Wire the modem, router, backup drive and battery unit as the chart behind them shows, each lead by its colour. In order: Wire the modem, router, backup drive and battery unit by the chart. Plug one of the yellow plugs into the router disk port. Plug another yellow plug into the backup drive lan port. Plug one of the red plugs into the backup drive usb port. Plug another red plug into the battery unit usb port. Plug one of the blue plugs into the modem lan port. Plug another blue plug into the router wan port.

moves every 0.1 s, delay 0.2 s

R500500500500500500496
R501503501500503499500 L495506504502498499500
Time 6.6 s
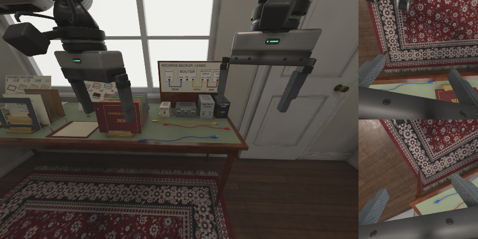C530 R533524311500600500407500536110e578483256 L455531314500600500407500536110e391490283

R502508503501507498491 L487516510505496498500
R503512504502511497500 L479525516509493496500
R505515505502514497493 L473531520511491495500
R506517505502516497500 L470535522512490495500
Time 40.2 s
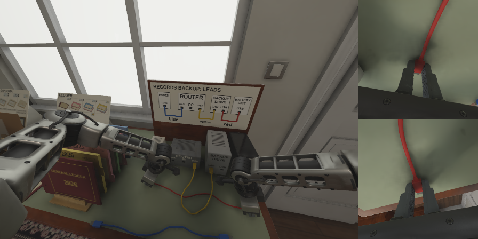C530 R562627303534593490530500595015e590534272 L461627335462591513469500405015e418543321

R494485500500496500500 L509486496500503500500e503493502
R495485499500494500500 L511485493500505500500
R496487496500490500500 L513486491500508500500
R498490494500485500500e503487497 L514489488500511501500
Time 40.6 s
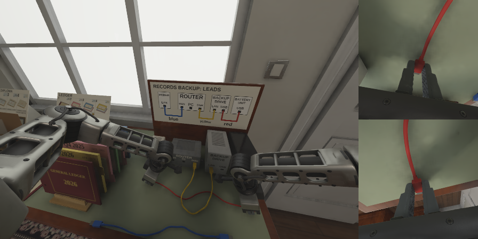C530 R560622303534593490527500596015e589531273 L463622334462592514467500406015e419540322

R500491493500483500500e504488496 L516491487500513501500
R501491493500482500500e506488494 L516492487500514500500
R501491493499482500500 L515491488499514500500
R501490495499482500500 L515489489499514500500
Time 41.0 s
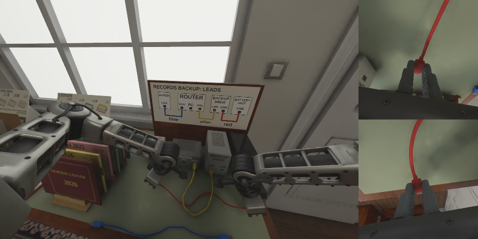C530 R559618301536593498507500600015e591526271 L469618329464591520453500412015e423538323

R503488497500482500500 L515488491500514500500
R504487498500482500500 L514487492500514500500
R504486499500482500500 L514487493500514500500
R504487499500483500500 L513487494500513500500
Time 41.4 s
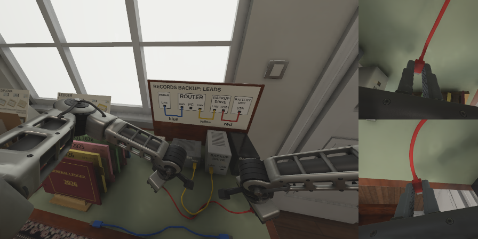C530 R560613299535593507480500598015e594521268 L475613324469591526435500424015e427536324

R504489499500485500500 L511488496500511500500
R503491499500488500500 L509491496500508500500
R502495500 L505496498500505500500
hold
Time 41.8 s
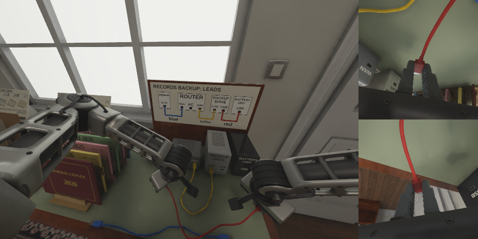C530 R561607298532593516455500590015e598516263 L481607321475591532421500438015e430533325

R500500500500500500500 L500500500
hold
hold
hold
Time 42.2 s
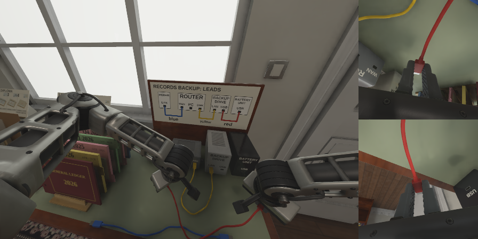C530 R562606298531593518451500587015e599515261 L482606321476591533419500442015e431532325

R503500504500497500500 L508500501500503500500
R507501508500493500500e506504495 L518501503500506500500
R512502512500489500500e512508490 L529502504500510500500
R515502514500485500500e514508487 L536502505500513500500
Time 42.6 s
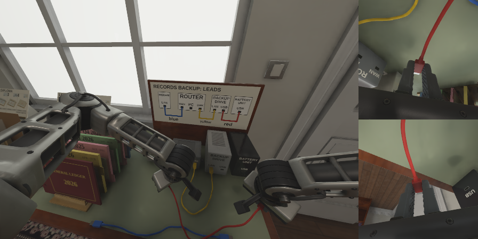C530 R563606299531593519448500585015e599515261 L485606321477591534417500444015e432532325

R516502516500483500500e515509485 L540502505500515500500
R517502518501483500500e514510485 L543502505500517499500
R517502518501482500500e513509485 L544502506500517499500
R517502518500482500500e512510486 L544502506500516499500
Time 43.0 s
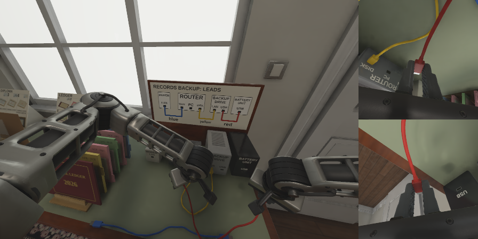C530 R569607306526593525430500571015e605519256 L500607323484591538408500462015e444533326

R517503518500482499500e511511487 L544502505500516500500
R518503518501482499500e508508489 L544502505500517500500
R518502517501482500500 L544502506500517499500
R517502517500483500500 L544502506500516499500
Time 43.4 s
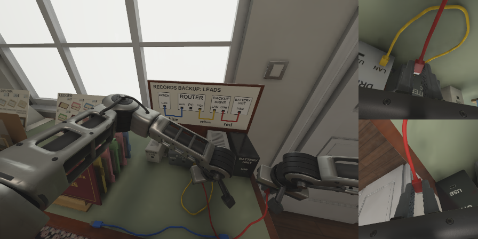C530 R577608313518593531413500550015e610524249 L520608325494591540401499486015e457534324

R516503516500483500500 L542503505500516499500
R514506515500485500500 L538506504500514499500
R511511511500488500500 L529511503501511500500
R507515508500491500500 L520515502501508500500
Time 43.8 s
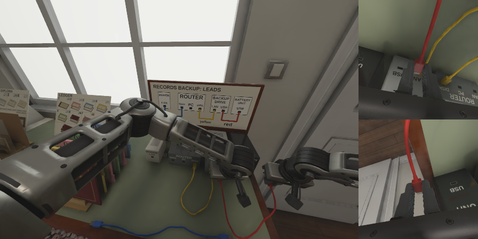C530 R585610320509593535404500526015e612525246 L538609327504592540401500510015e469535321

R504517504 L510517501
R501515502e500515502 L503516501
R500510500e502514498 L501510500
Re502506497
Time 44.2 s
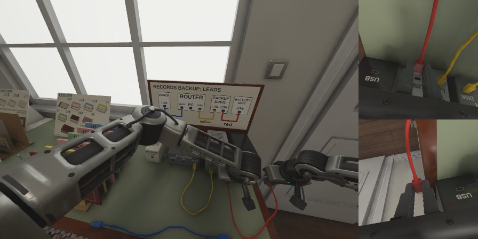C530 R588616323506593536401500516015e612528247 L546616327508591540402500519015e475539318

hold
L499500500
hold
hold
R500500500500499500500 L498500506500501500500
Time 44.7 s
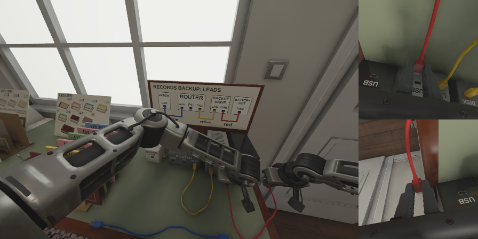C530 R588618323506593536401500516015e612532247 L546618327508591540402500519015e476541317

L496500512
L496500516
L497500516
L498500513
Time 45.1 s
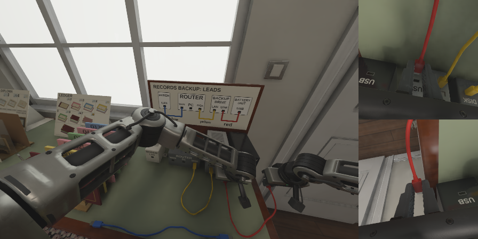C530 R588618323505593536401500516015e612532247 L545618330508591540402500520015e475541318

L500500509
L501500504500501500500
hold
hold
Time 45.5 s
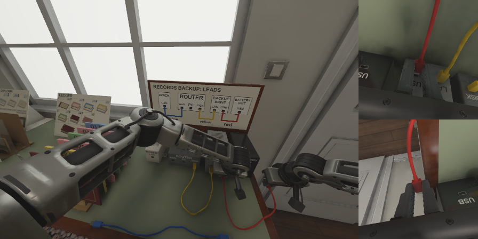C530 R588618323505593536401500516015e612532247 L545618336508591540402500520015e473541319

hold
L501499504500499500500
L502498509
L503499511
L502498512
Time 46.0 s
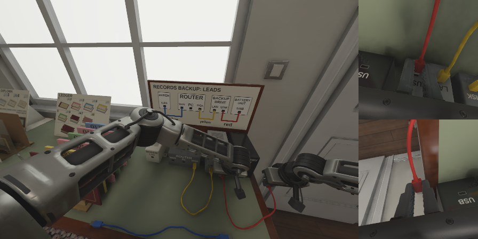C530 R588618323505593536401500516015e612532247 L545618336508591540402500520015e473541319

L501498512
L501498512
L501498512
L501498510
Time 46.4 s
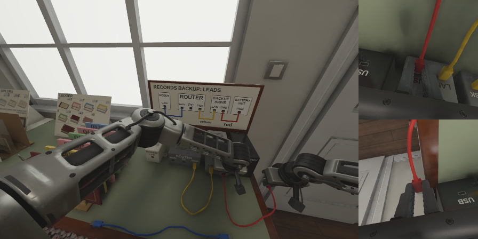C530 R588618324506593536401500516015e612532247 L546618338508592538402500520015e474542319

L501498512
hold
L502498513
hold
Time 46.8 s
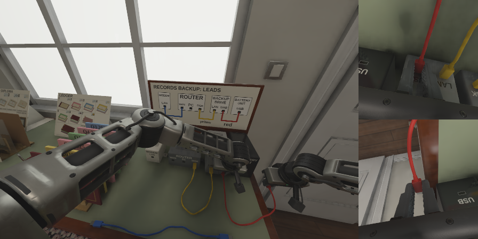C530 R588618324506593536401500516015e612532247 L546618339508592538402500521015e474542319

L501498512
hold
L500498511
L499498508
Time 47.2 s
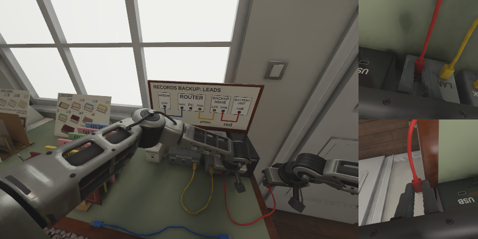C530 R588618324505593536401500516015e612532247 L546618339508592537402500521015e474542318

L499499504
L499499503
hold
hold
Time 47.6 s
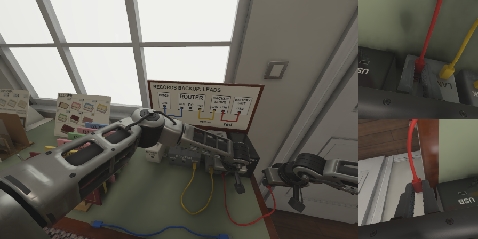C530 R588618323505593536401500516015e612532247 L546618339508592539402500521015e474542318

L498498501
L498498499
hold
hold
L500499500500500500500
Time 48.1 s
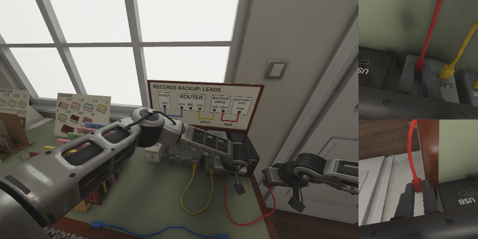C530 R588618323505593536401500516015e612532246 L546618339509591540402500521015e474541318

hold
hold
hold
L499499499500500500513
hold
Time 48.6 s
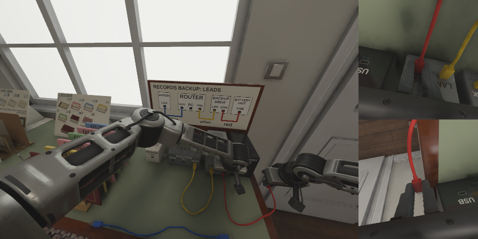C530 R588618323505593536401500516015e612532247 L546618339509591540402501521015e474542318

hold
hold
L500498500
L499491498500499500500
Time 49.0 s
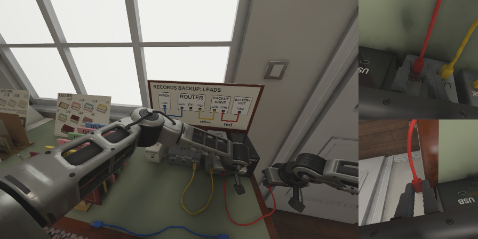C530 R588618323505593536401500516015e612532247 L546618339509591540402501521028e474541319

R497499500 L497485495
R491499501 L495481493500498500500
R483499503 L491481492500496501500
R474500503500501499500 L485482492499494501500
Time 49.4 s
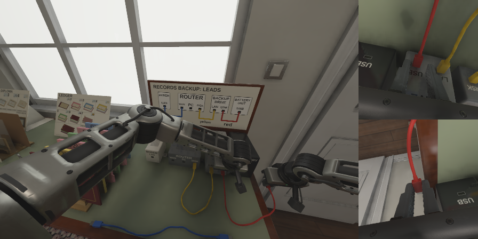C530 R587618323505593536401500516015e612532247 L545613337509591540402501520028e473539319

R469500504 L479486491498491500503
R467500504 L473489491498487500500
R468500504 L469492490498485500500
R474500503 L468493490498485500500
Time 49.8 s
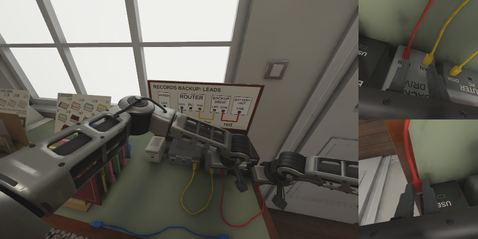C530 R576618326507593536401501516015e609532252 L537606334504592539400501509031e468534321

R482499503 L468493491498485500500
R491500501 L470493491497486501500
L474494491497487501503
L479495493498490500500
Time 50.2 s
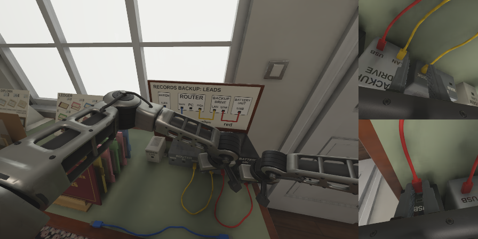C530 R565618327507593536401501516015e604533259 L523603330496593536401501486031e459531324

L485497496499493500500
L492499498
L498500499500499501500
hold
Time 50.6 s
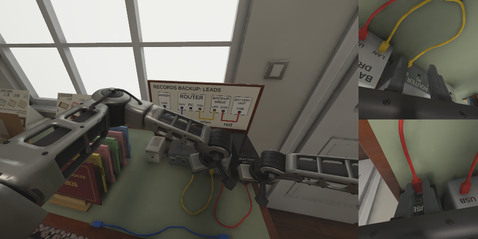C530 R565618327507593536401501516015e604533259 L515601327491594533404500473034e453530325

hold
hold
hold
R503500504
R507500507
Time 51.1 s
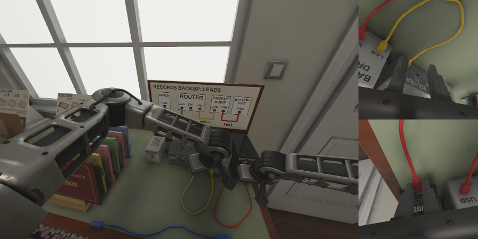C530 R565618327507593536401501516015e604533259 L515601327490594533404499472034e453530325

R507500509500500501500
R507500509
R504500508
R501500506
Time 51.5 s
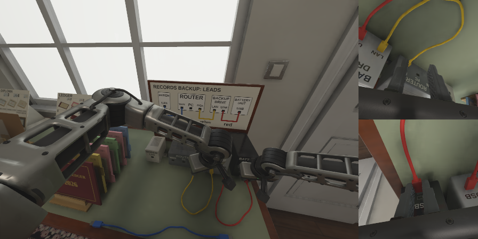C530 R568618330506593536401500517015e604534259 L515601327490594533404499472034e453530325

R500500503
hold
hold
R500500502
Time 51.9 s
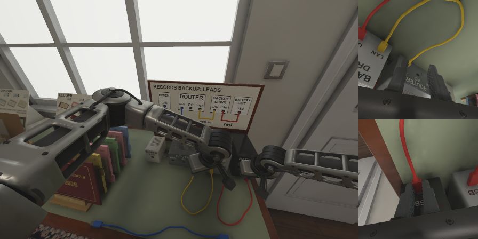C530 R569618332506593536401500517015e603534260 L515601327490594533404499472034e453530325

R501500507
R501500510
R501499510
R502499510
R502499509
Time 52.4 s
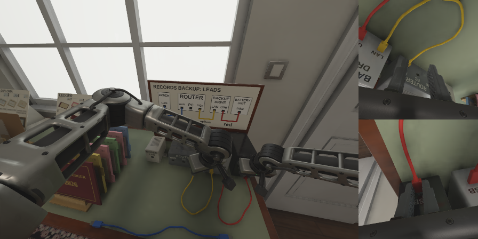C530 R569618334506593536401500516015e602534261 L515601327490594533404499472034e453530325

R502499509
R501499508
R501499508
R502499509
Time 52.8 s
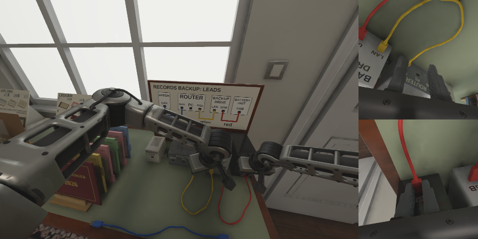C530 R569618335506594535401500516015e601535262 L515601327490594533404499472034e453530325

R502499510
hold
hold
R501499505
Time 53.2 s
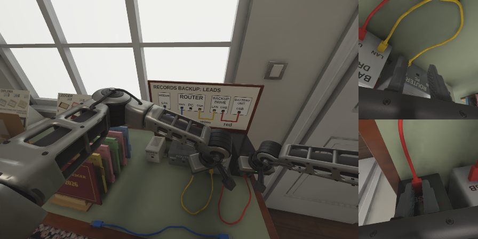C530 R569618336506594534401500517015e601535263 L515600328490594533404500472034e453530325

R500500501
R500500500
hold
hold
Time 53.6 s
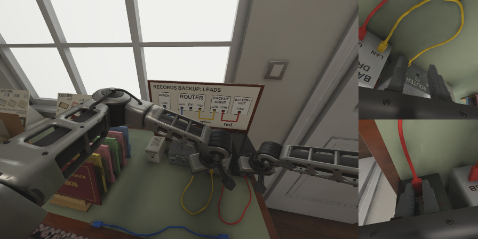C530 R569618335506593535401500517015e602535262 L515601327490594533404499472034e453530325

R500500500
R500500499
hold
hold
R500500499500500500513
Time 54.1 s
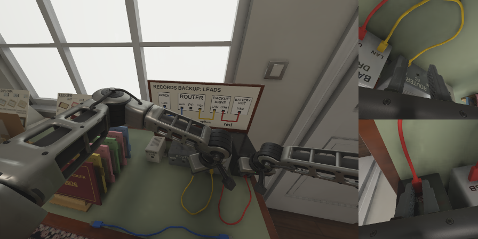C530 R569618335506593537401500516015e602535261 L515601327490594533404499472034e453530325

hold
hold
hold
R500495499 L495501499500498500500
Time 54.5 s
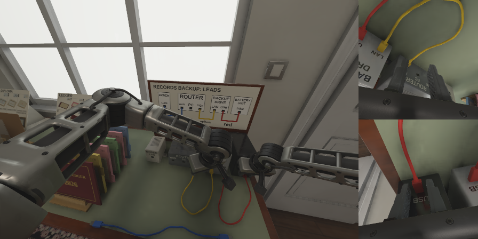C530 R569618335506593537401500516028e602535261 L515601327490594533404499472034e453530325

R500488497 L487503497500494499500
R499483494 L477506494499490499500
R498481491499502500500 L468508491499487499500
R498483488499506500500 L461509490499484499500
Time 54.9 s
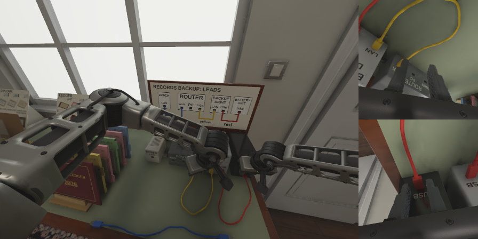C530 R569615334506593537401500517028e603533261 L511601327489594532406500467034e451530325

R497489484500511500500 L457510489499482499500
R497495481500514500500 L456511489498481499500
R496500480499517501500 L456511488498481499500
R495502479499518501500 L456511488499481499500
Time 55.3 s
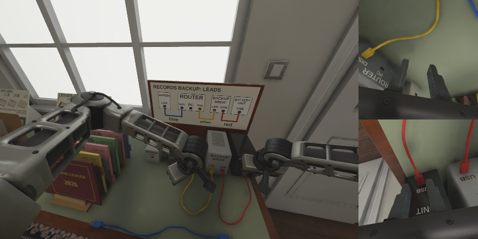C530 R568608328510593535404500528028e605529258 L494606322483595527417501445034e439532326

R495502478500518500500 L457510488499481499500
R496502477500519500500 L457510488498482499500
R496503478499519501500 L459510489498483499500
R495503478499518501500 L464509490499484500500
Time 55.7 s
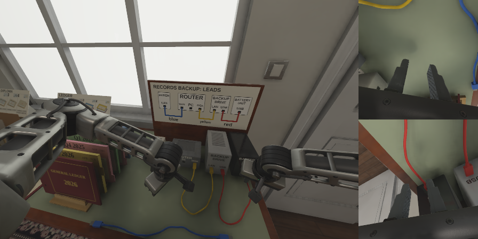C530 R566609319518593531415499552028e605529257 L475610318478596519436501423034e422535323

R495502478499518501500 L471507492499487500500
R495502478500519501500e497500503 L481504495500492500500e484497491
R495502477500519500500 L492502498500497500500e495496497
R495502477499518500500 Le498501499
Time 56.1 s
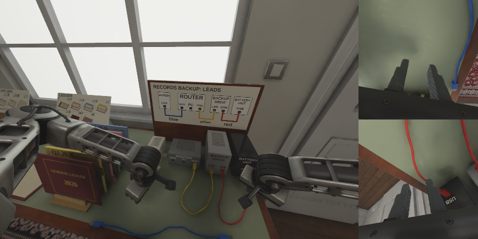C530 R563610309524594524433498574028e605531258 L460614314476596513454500411034e407538317

R495503478499518501500
R495503477500519501500
R495502477499519501500
R494502477499518501503
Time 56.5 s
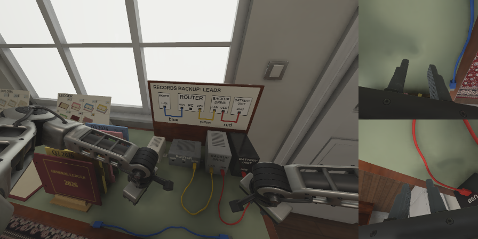C530 R561611299530594516456498590028e604532259 L459615314476596513455500411034e405538316

R494502477500518501500
R494502477500519500500
R495502478499519500500
R494503478499518501500
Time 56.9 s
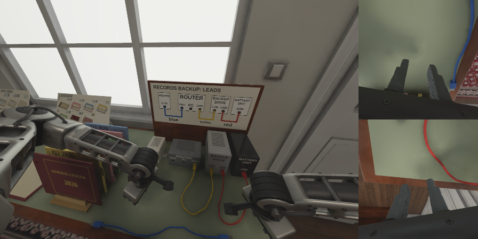C530 R558612289532595507483498598031e604535260 L459614314476596513455500411034e405538316

R494502477500518501500
R494502477500519501500
R494502477499519501500
R494502478499518500500
